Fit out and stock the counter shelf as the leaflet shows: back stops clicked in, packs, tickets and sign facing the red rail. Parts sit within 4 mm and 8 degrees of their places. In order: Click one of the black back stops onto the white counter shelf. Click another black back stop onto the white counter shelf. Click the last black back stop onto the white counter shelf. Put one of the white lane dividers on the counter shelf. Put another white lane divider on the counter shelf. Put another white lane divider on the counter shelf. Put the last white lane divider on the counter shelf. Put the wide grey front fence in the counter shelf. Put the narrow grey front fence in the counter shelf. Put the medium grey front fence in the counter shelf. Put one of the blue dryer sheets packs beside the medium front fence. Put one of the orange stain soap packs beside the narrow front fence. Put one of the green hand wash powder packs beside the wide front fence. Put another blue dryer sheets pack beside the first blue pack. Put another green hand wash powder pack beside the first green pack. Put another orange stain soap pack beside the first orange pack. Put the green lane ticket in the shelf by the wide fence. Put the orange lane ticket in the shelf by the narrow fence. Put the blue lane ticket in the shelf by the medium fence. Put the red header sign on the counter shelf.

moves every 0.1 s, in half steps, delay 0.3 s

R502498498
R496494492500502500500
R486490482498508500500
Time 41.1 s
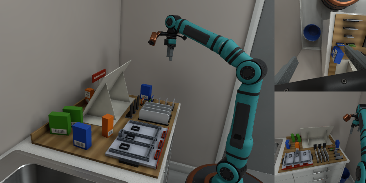C521 R556562587500600500499500400110

R467484462498520500500
R444482442494534500500
R431478424492548503500
R425474419490558503500
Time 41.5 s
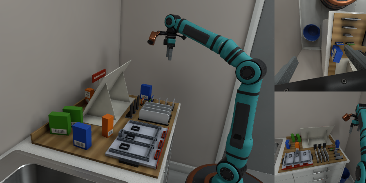C521 R554561584500600499494499400110

R429470419491564504500
R431466424491568505500
R432464427490570507500
R434462432491572508500
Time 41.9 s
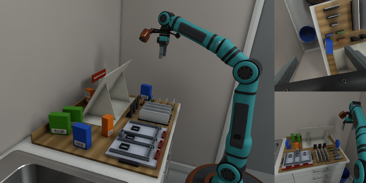C521 R540557570498600494459494409110

R436460433490572510500
R437460435493572510500
R438458437494570511500
R434458440495570511500
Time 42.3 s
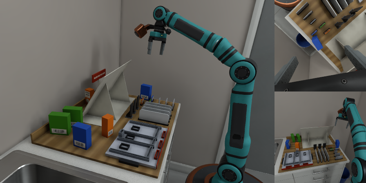C521 R527550557490599491423486437110

R431454440495570511500
R428452439496570511500
R427450441497564512500
R427452443499558512500
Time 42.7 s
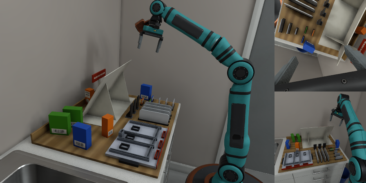C521 R512541545479598496404478484110

R433454451500548510500
R443458460501536506500
R460466471501524504500
R475474481500514502500
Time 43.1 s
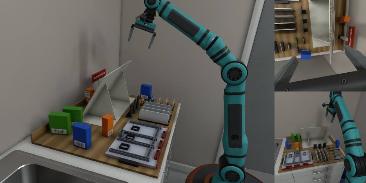C521 R500534536473596504405472517110

R491482492501508502500
hold
hold
hold
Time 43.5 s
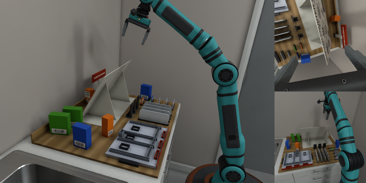C521 R494529532472596508409471528110

R501498497
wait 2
R503494497
R505494496
hold
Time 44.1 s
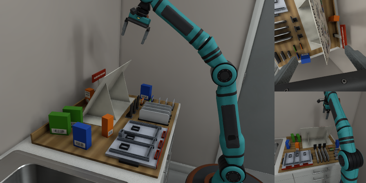C521 R494528532471596508409470528110

hold
hold
E497503
E480521
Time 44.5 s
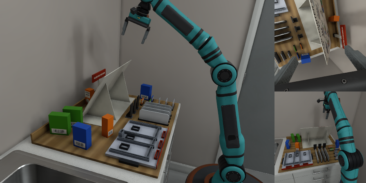C521 R494528532471596508409470528110

E450551
E416584
E390610
E380620
E388612
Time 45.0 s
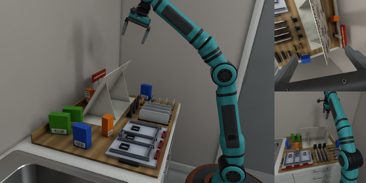C521 R494528532471596508409470528110

E414586
E449551
hold
hold
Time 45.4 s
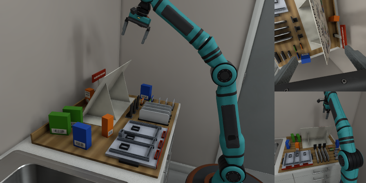C521 R494528532471596508409470528110

hold
hold
hold
hold
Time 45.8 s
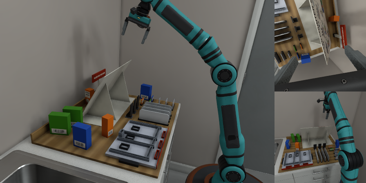C521 R494528532471596508409470528110

B502501500
B510506500
B523514500
B536521500
B544525500
B545526500
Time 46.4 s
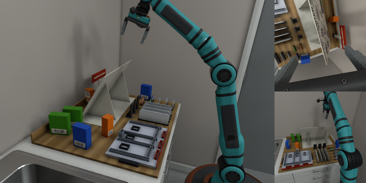C521 R490528530471595508409470528110

B540524500
R508494500 B529518500
B516509501
hold
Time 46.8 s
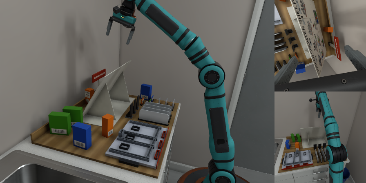C521 R470528518472596508409471528110

hold
hold
hold
hold
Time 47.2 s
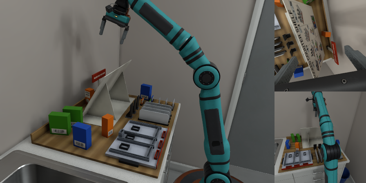C521 R467528516471595508409470528110

hold
hold
R512498492500500500460
R524504482499500498460
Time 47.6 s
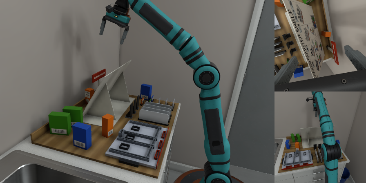C521 R467528516471596508409470528110

R545530469499500496460
R559564461498500494460
R565596459497500490473
R562614462496500487500
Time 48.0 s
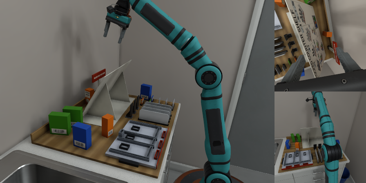C521 R470530513473596507408472528055

R553624469497500484500
R553626473497500484500
R557624474495500483500
R563622474495500483500
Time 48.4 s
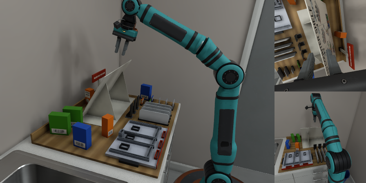C521 R482554506481598505406481529028

R563622474495500483500
R558622476497500484500
R545620482496500487500
R532616488496500489500
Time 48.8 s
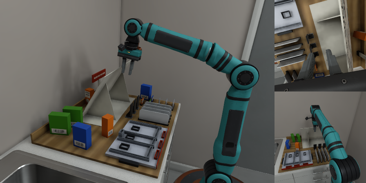C521 R492575502491600502405490529028

R519602494497500490500
R510582497
R506554498
R504532499
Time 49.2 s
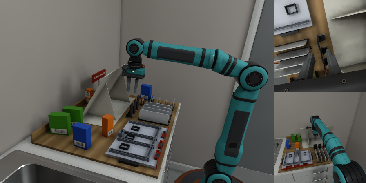C521 R498597499499600500404499529028

R504514499500500500500
hold
hold
hold
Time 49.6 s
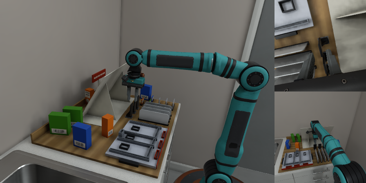C521 R499605499500600500404500529028

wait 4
R502498501
hold
hold
hold
R500506500
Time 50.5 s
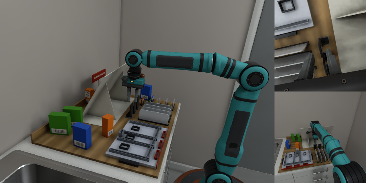C521 R499606499500600500404500529028

R500516500
R500532500
R502542499
R502544499
R502536499
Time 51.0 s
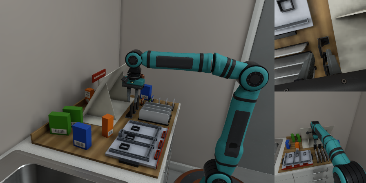C521 R499609500500600500404500529028

R502524499
R502514499
R502506499
hold
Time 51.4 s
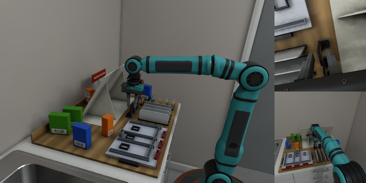C521 R499616500500600500404500529028

hold
R502498499500500500472
hold
hold
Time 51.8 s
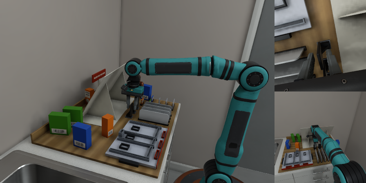C521 R499617500500600500404500529028

hold
hold
hold
R504482499
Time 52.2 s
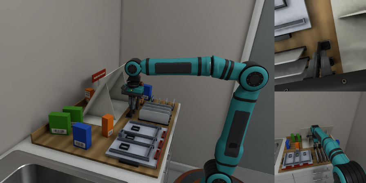C521 R499617500500600500404500529005

R504468493
R507454467
R508450437
R511454405
R510460384
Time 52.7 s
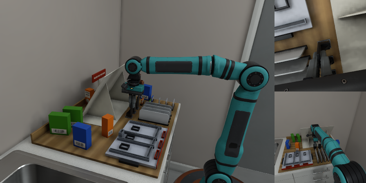C521 R499613498500600500404500529005

R509470374
R508476370
R506484369
R501488368
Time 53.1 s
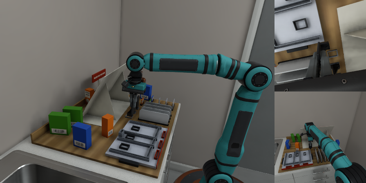C521 R500605478500600501404500529005

R497496367
R493500368
R489508376
R486512387
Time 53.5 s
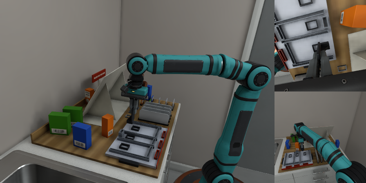C521 R501603450500600501404500529005

R486514406
R488516426
R492516454
R497514476
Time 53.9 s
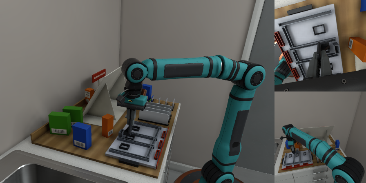C521 R498605431500600501404500529005

R500508492
hold
hold
hold
